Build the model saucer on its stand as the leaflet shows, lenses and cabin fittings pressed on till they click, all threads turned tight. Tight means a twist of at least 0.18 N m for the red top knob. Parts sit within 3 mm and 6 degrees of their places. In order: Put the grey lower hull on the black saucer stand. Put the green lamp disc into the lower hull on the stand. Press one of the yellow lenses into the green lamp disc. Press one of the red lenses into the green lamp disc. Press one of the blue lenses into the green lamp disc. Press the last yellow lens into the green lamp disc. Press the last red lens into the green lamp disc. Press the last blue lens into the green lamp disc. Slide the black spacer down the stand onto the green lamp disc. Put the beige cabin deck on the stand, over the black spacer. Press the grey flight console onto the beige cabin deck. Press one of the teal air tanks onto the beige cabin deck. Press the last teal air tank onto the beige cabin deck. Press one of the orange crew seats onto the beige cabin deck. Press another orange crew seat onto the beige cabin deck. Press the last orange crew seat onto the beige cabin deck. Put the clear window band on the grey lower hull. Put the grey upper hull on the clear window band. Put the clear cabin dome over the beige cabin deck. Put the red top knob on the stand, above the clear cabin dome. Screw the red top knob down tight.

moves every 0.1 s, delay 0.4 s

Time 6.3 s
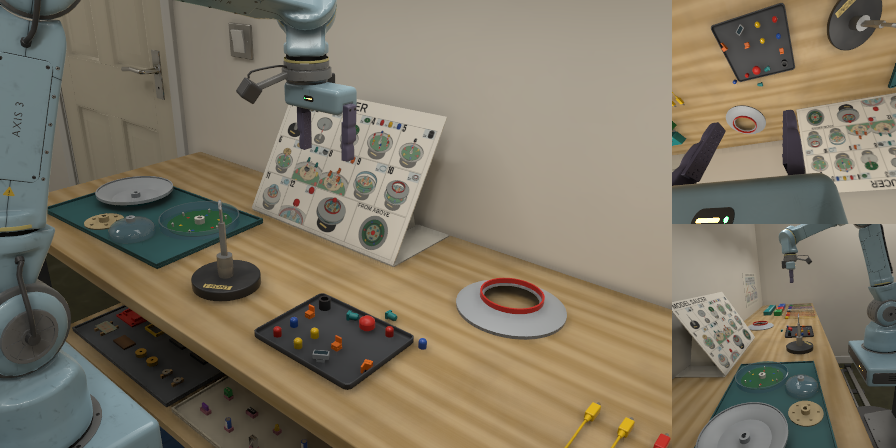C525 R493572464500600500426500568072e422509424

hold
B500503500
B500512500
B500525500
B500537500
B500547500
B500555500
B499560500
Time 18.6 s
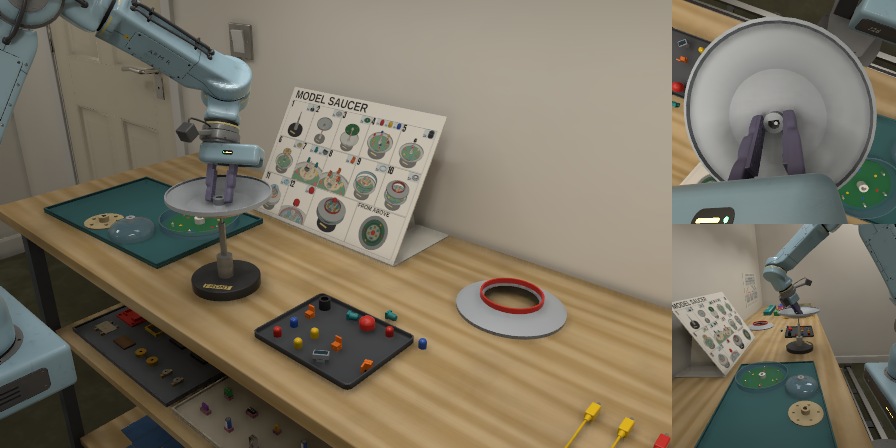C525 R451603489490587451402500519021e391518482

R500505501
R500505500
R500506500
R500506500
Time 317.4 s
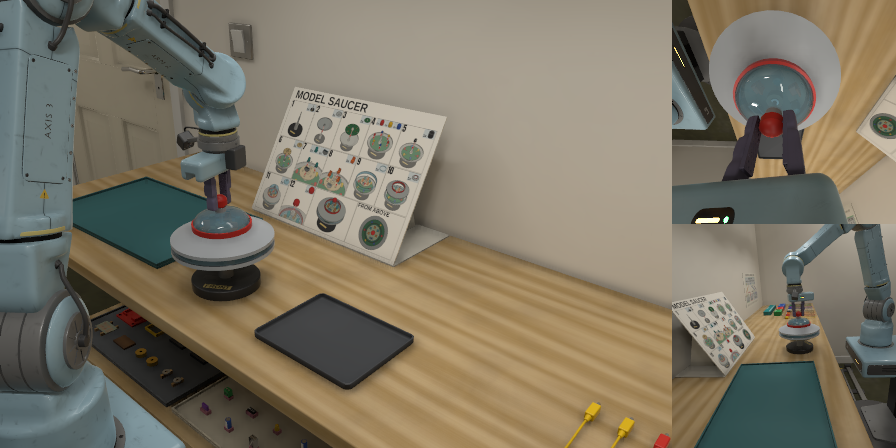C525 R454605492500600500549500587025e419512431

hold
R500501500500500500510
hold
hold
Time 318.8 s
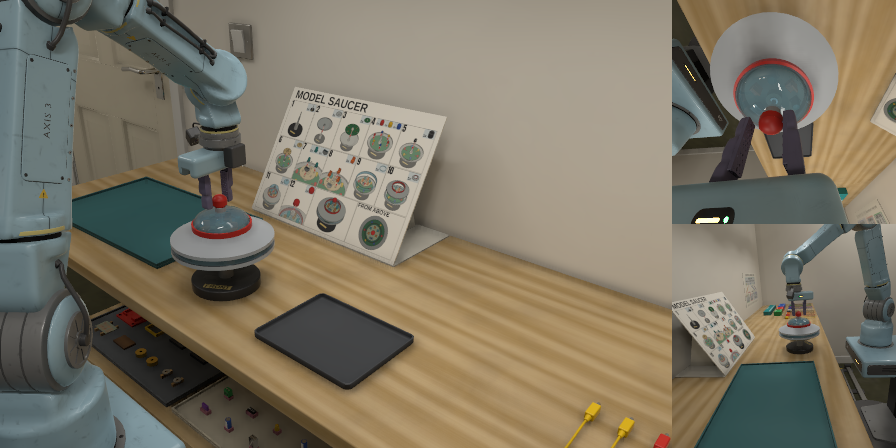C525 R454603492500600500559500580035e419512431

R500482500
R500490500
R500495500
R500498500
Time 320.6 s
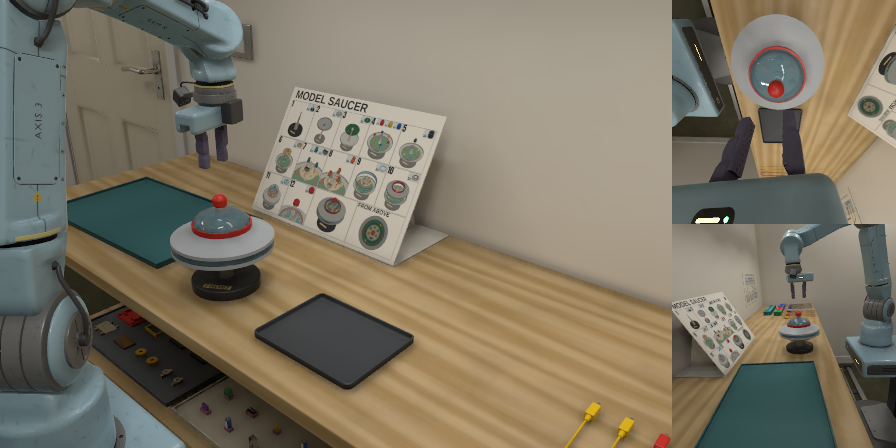C525 R454586493500600500544500590035e418510423

R499512501500485500500e498502505
R499512501501486500500e498502505
R498514501500490500500
R500516500500495500500
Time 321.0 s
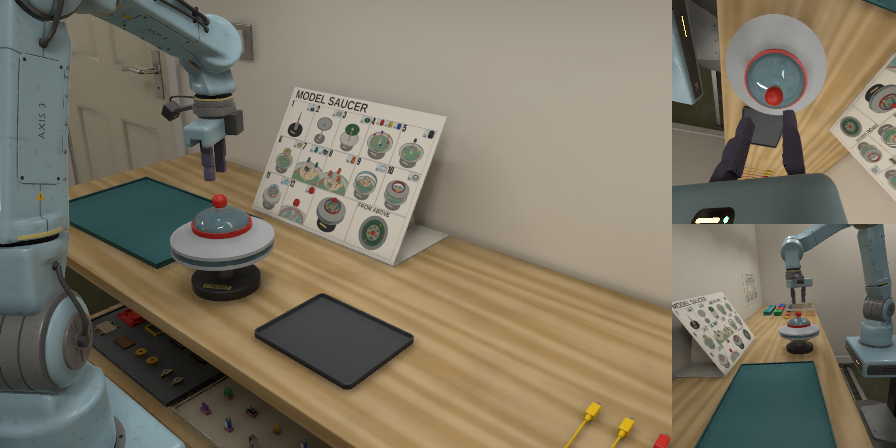C525 R453592493500600500520500598035e419510425

R500516500500498500500
R500513499
R500508499
R500505500
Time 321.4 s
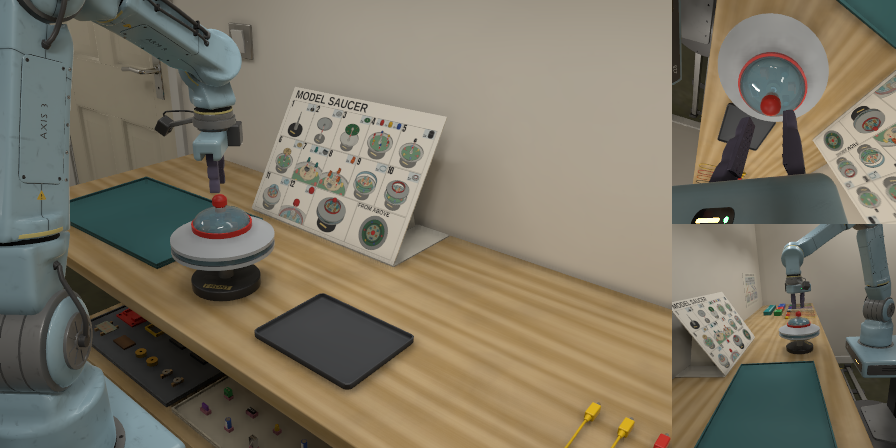C525 R452597493500600500500500600035e419511428

R500502498
R500501497
R500500497
hold
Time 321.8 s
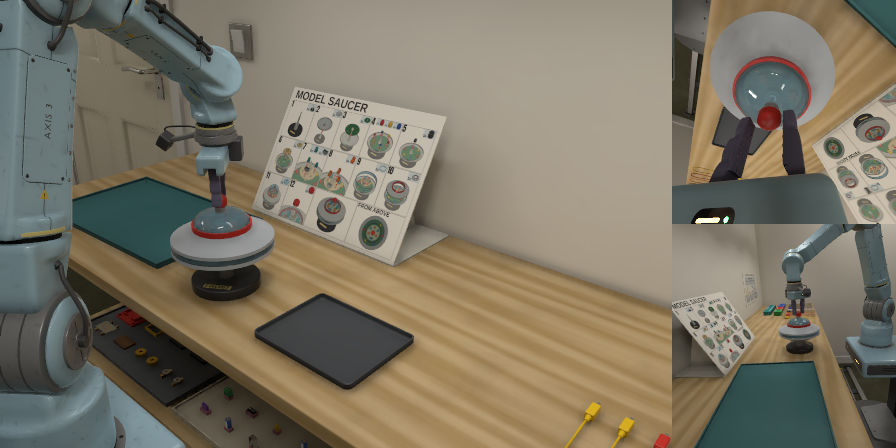C525 R452603493500600500498500600035e419512430

hold
R500500499500500500465
hold
hold
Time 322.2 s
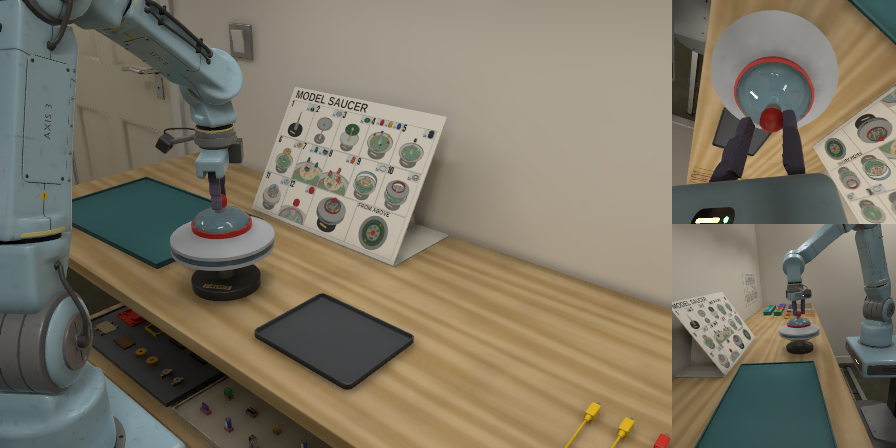C525 R452603493500600500498500600035e419512429

hold
hold
R500500500
hold
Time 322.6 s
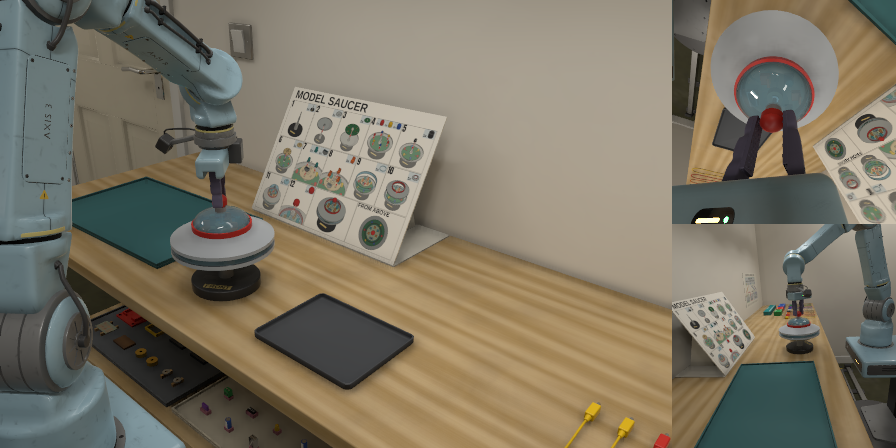C525 R452603492500600500498500600025e419512429

hold
R500500500500502500500
R500501501500505500500
R501501501500508500500
R501501501500509500500
R501501501500509500500
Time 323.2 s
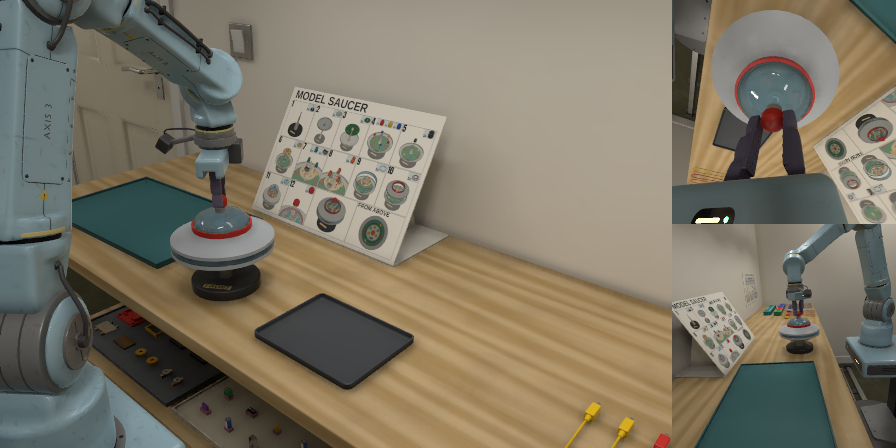C525 R452603492500600500498500600024e419512429

R500500500500498500500
hold
hold
hold
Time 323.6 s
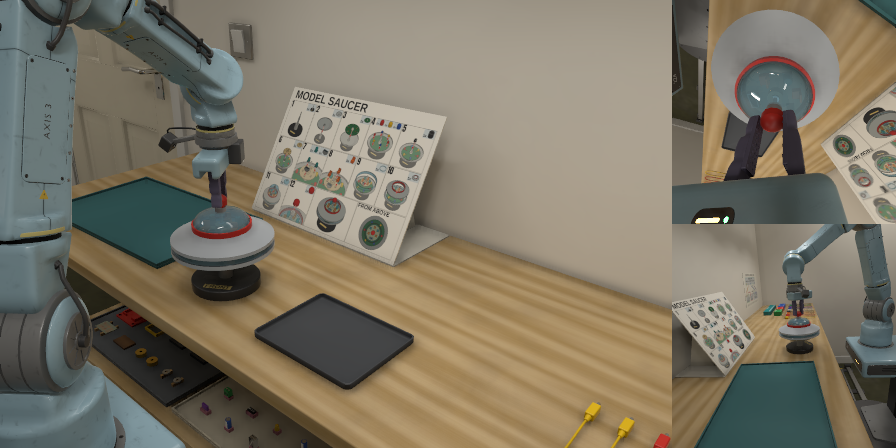C525 R453603492500600500508500600024e419512430

hold
R500501501500505500500
R501503501500511500500
R501503501500516500500
R502502500501519500500
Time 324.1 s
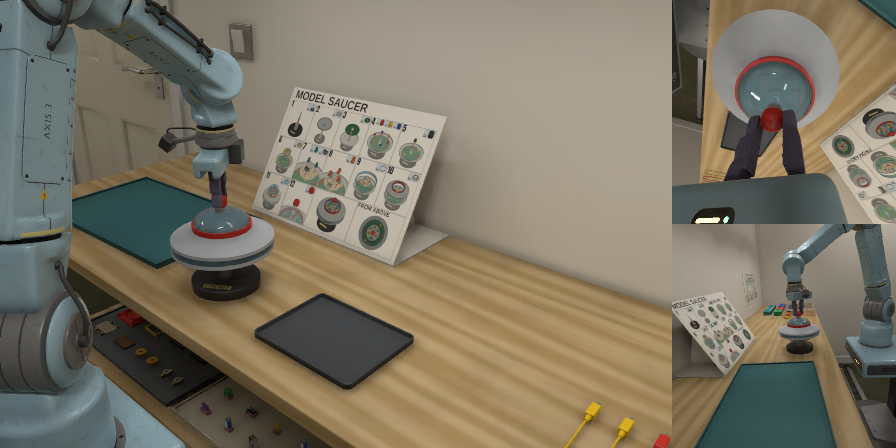C525 R453603492500600499506501600024e419512430

R501502500501518500500
R501502500500517500500
R501502500500515500500
R501502500500512500500
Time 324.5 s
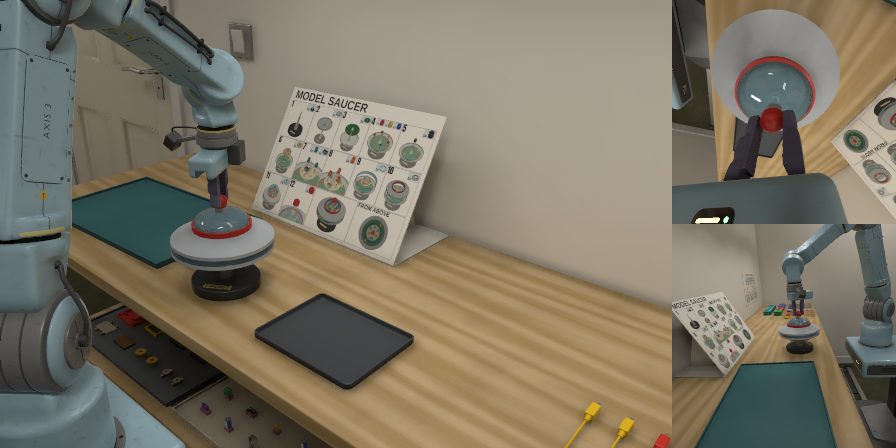C525 R453603492500600499518501598024e419512430

R501502500500509500500
R501502500500507500500
hold
hold
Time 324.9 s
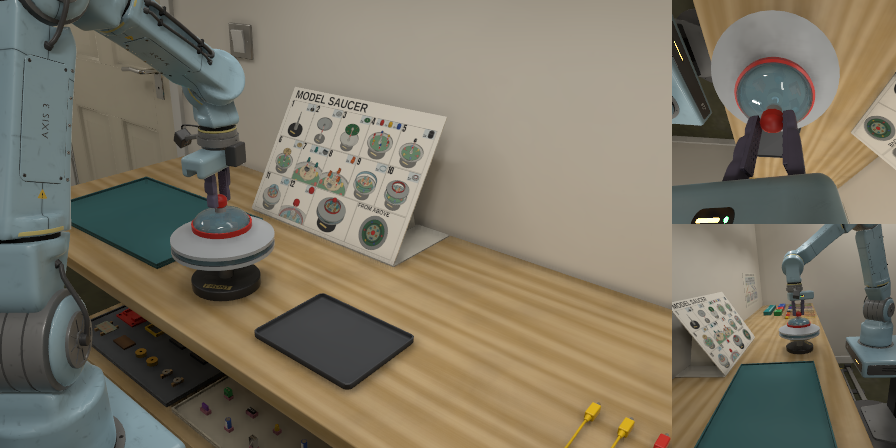C525 R454604492500600500542500591025e418512431

R500500500500500500500
hold
hold
hold
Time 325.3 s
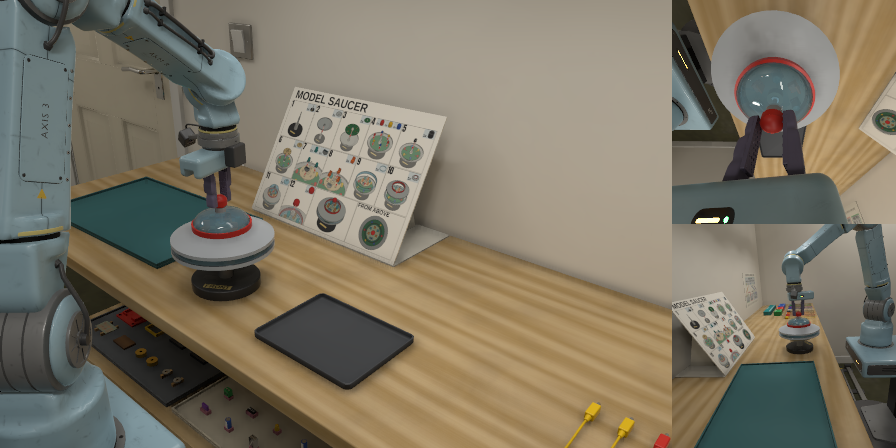C525 R454604492500600499548501587025e418512431

R500500500500500500510
hold
hold
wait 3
R501496501500501500500
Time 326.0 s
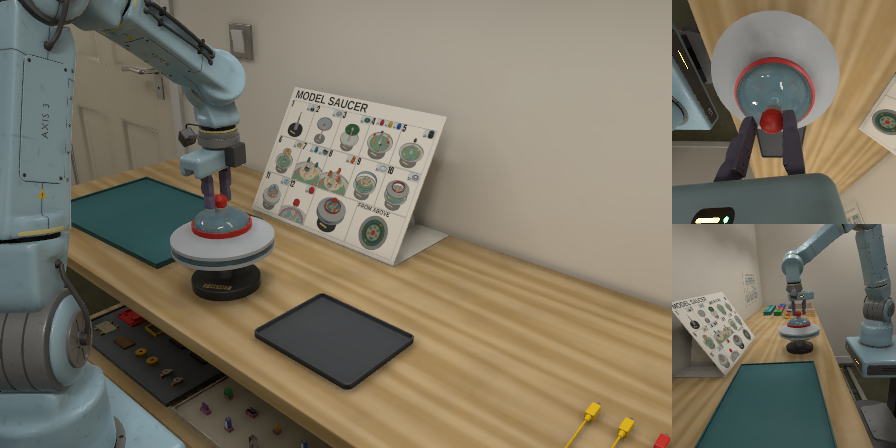C525 R454604492500600499548501587035e418512431

R501490501
R501479501501501500500
R500469500
R500464499
R499465499
R500473500
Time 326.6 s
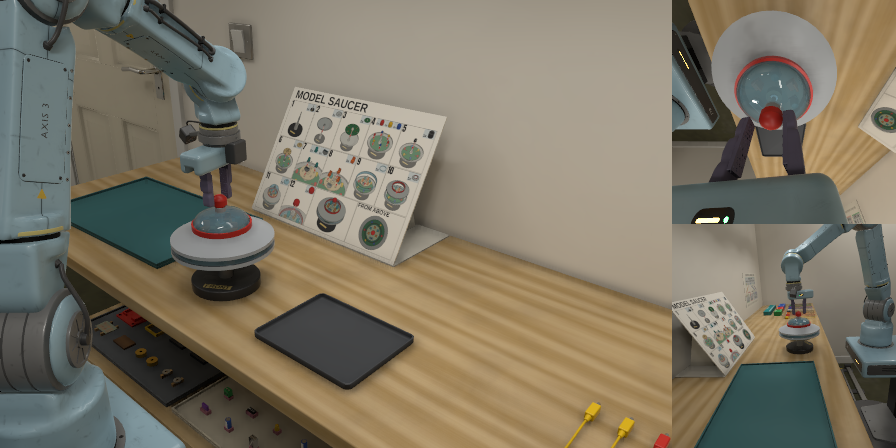C525 R454602492500600499549501587035e418512430

R500482500
R500490500
R500495499
R500498500
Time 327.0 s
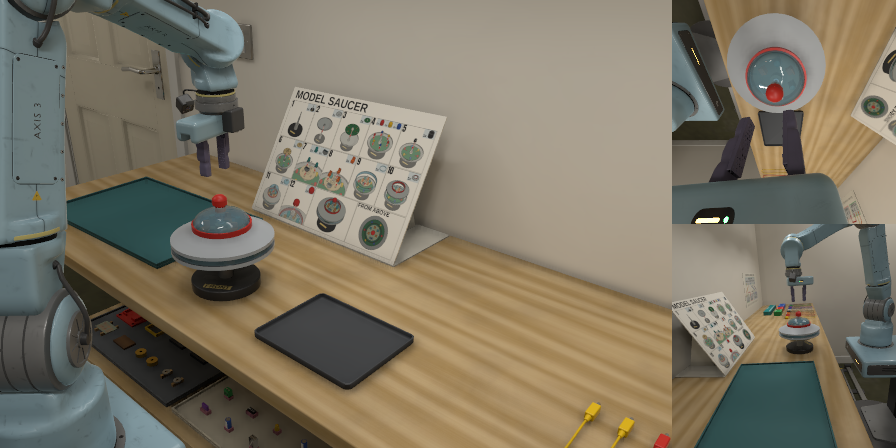C525 R454589492500600500550500587035e418510424

hold
hold
hold
hold
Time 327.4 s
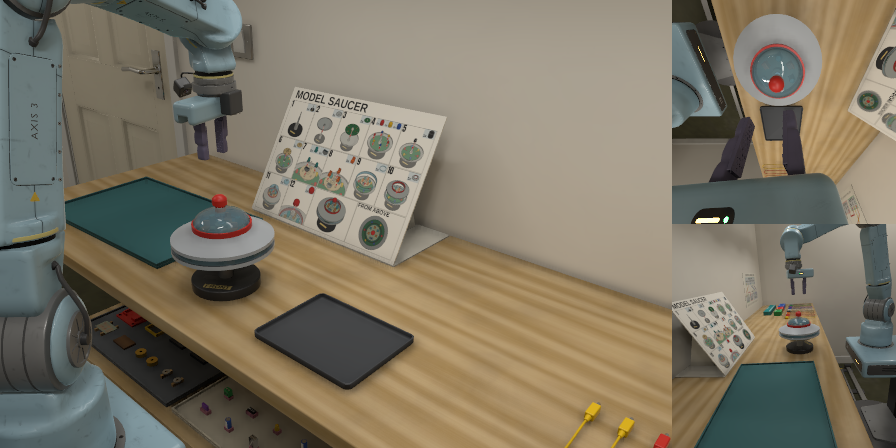C525 R454582492500600500550500587035e418509422

hold
hold
hold
hold
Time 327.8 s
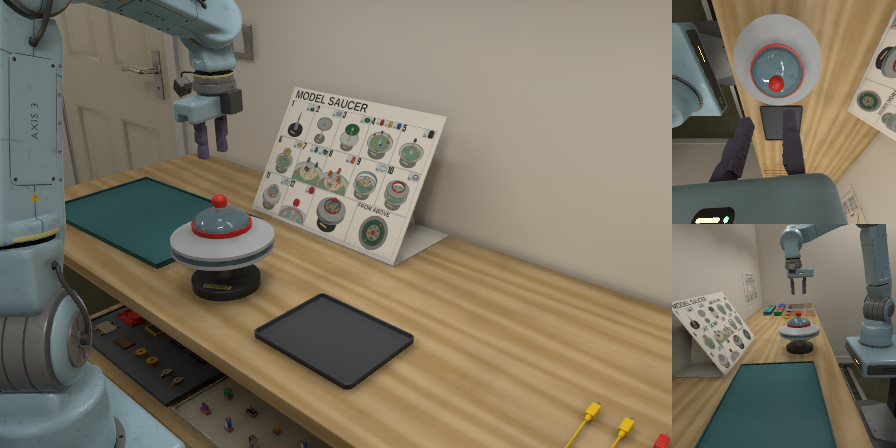C525 R454581492500600500550500587035e418509422

hold
hold
hold
hold
